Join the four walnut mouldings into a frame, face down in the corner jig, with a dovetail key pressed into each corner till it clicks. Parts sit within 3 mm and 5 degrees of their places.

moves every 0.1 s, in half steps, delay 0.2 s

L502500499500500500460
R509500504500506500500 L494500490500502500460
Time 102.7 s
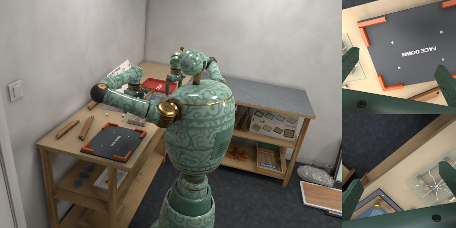C527 R521684682500600500435500424110e581641721 L464691619501600499435500424110e433639554

R522500513500514500500 L484502477500504500460
R545502529500528500500 L464504452500506500476
R570504547500544500500 L441506426500510500500
R586506558500556500500 L428508408500512500500
R596506566500564500500 L423510399499514503500
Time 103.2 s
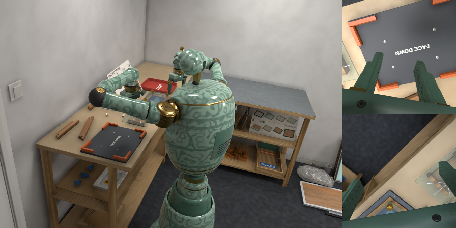C527 R527684687500600500424500435110e587642722 L458692612501600500432500426046e433641547

R600506568502566499500 L419510397499516503500
R602508569501566497500 L418510395498516501500
R599508567499564498500 L419510397498514501500
R589506563499560498500 L422510402498514501500
R573506552501548497500 L438508421498512501500
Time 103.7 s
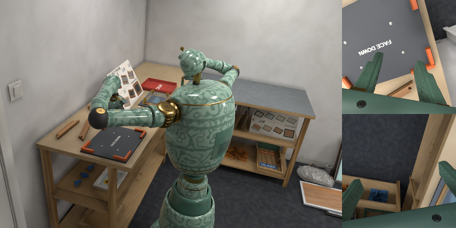C527 R553686705499600500401499489110e620651716 L437694585501600500423501436046e440651517

R549504536501532497500 L455504445499508503500
R527502518502518499500 L474502469
R511500507502508499500
L499500498498500501500
hold
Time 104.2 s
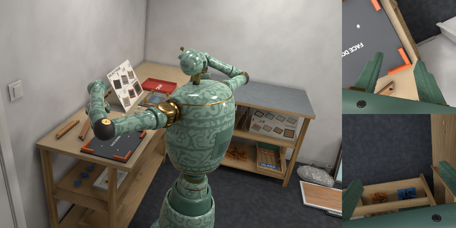C527 R568687715499600500402499521110e636657707 L425696570500600501418500442046e449656503

L500500500
B500500502
B501501509
B503502518
B504502527
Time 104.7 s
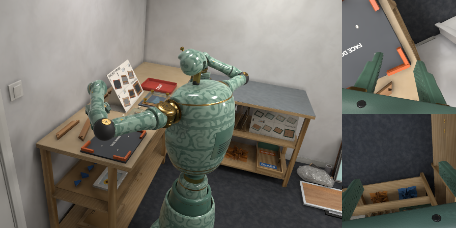C527 R567687715500600500402500521110e635657707 L425696569500600500419500442046e449656503

B505503536
B506504545
B507505552
B508506559
B509506566
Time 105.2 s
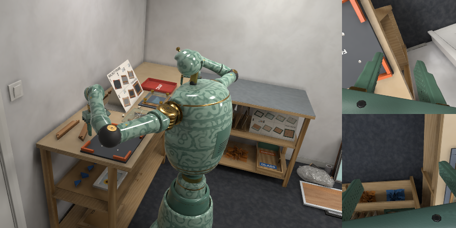C527 R547687715500600500400500508110e619657715 L426696552500600500427500432046e457656491

B510507571
B511507575
B511507579
B511508581
B511508582
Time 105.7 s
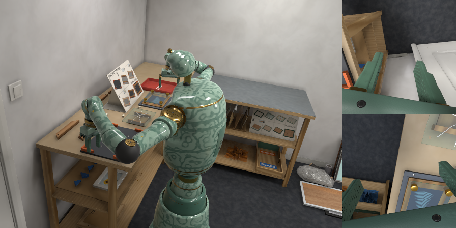C527 R509687707500600500402500482110e579657725 L433696518500600500447500415046e478656468

B511508583
B511508582
B511508580
B510508577
B510507573
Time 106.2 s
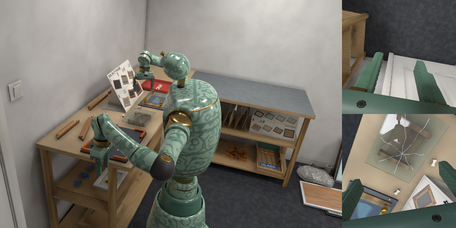C527 R468687685500600500412500453110e529657724 L453696483500600500475500403046e510656448

B509506567
B509506562
B508505555
B506504548
B505504540
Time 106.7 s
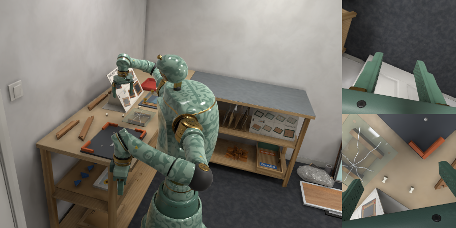C527 R440687659500600500426500432110e488657711 L477696459500600500500500400046e542656440

B505503531
B503502522
B502501512
hold
hold
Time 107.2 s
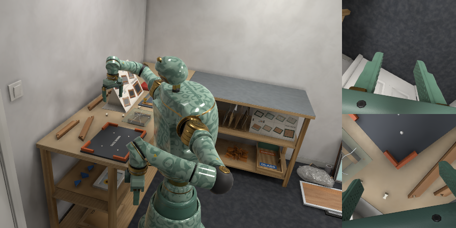C527 R429688643500600500435500424110e469657700 L490696449500600500513500401046e560656439

hold
hold
hold
E486503
E459508
E425514
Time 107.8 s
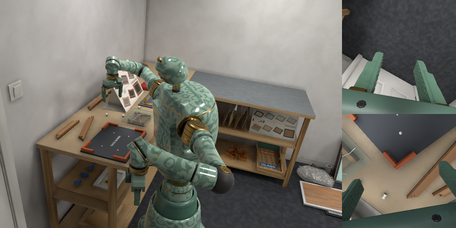C527 R429687643500600500435500424110e468657699 L490696449500600500513500401046e560656439

E395519
E378523
E378523
E396520
E428513
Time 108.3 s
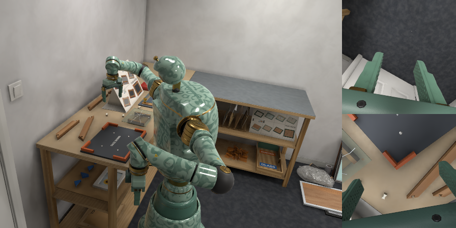C527 R429687643500600500435500424110e468657699 L490696449500600500513500401046e560656439

hold
hold
hold
hold
hold
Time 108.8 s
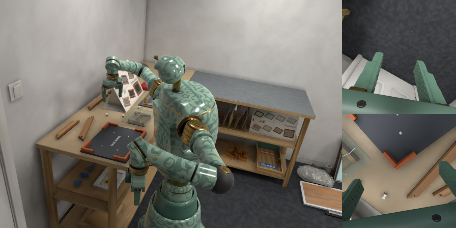C527 R429687643500600500435500424110e468657699 L490696449500600500513500401046e560656439

hold
R499500502500500500460
R486506510500506502460
R465516519501514506460
R437530536505524511476
R415542556506534515500
R406550570509540518500
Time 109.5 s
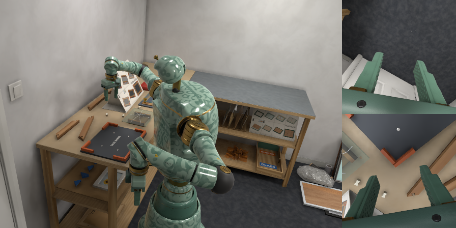C527 R426689645498600500432499427059e468657700 L490696449500600500513500401046e560656439

R406552579511542520500
R412552585513542519500
R417552590513544518500
R426552594514542517500
R434554601516542517500
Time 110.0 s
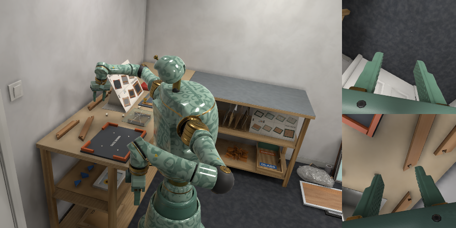C527 R402702664486598512411493454047e468658699 L490696449500600500513500401046e560656439

R441552605518542514500
R450552609519542512500
R458552615519540512500
R465550620519540510500
R476548619520538507500e464504480
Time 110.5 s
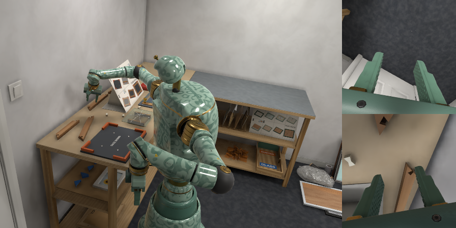C527 R385717691483593532402486490047e463659697 L490696449500600500513500401046e560656439

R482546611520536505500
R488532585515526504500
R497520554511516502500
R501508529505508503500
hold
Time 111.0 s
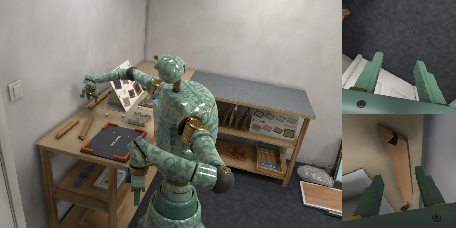C527 R379729720492586551404480519047e453662691 L490696449500600500513500401046e560656439

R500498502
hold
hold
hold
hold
